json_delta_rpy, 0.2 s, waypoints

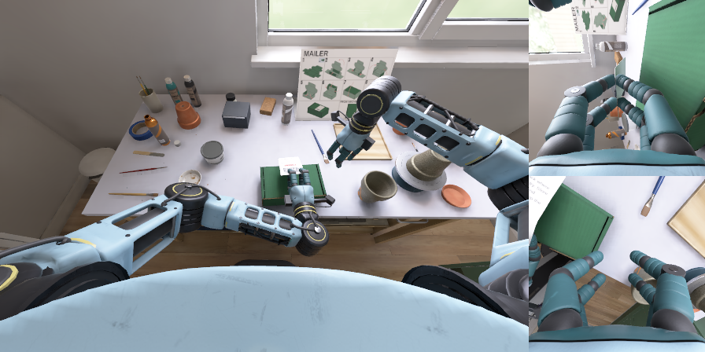R 467 -246 928, 1 0 -100, 57 -82 1, 34, tips 19 -25 131, 19 25 131, -19 25 131, -19 -25 131. L 420 -99 901, 97 5 -24, -24 -1 -97, 0, tips 19 4 132, 19 -8 131, -19 -5 131, -19 7 131. Base. Head 1 60. Camera 121 -1 1395, 50 1 -86, 1 -100 0

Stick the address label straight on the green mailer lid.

{"right": {"position": {"x": -0.1, "y": 0.1, "z": 0.0}, "thumb": {"thumb_x": 0.0, "thumb_y": -0.2, "thumb_z": 0.0}, "index": {"index_x": 0.0, "index_y": 0.3, "index_z": 0.1}, "middle": {"middle_x": 0.0, "middle_y": 0.4, "middle_z": 0.1}, "ring": {"ring_x": 0.0, "ring_y": 0.1, "ring_z": 0.2}}, "left": {"position": {"x": -35.0, "y": -30.8, "z": 0.4}, "rotation": {"roll": 0.0, "pitch": 0.0, "yaw": 0.6}, "thumb": {"thumb_x": -0.1, "thumb_y": -6.1, "thumb_z": -2.6}, "index": {"index_x": 0.0, "index_y": 9.2, "index_z": -4.2}, "middle": {"middle_x": 0.0, "middle_y": 8.9, "middle_z": -3.7}, "ring": {"ring_x": 0.0, "ring_y": -6.7, "ring_z": -2.7}}, "base": {"forward": 0.0, "left": 0.1, "turn_left": 0.0}}
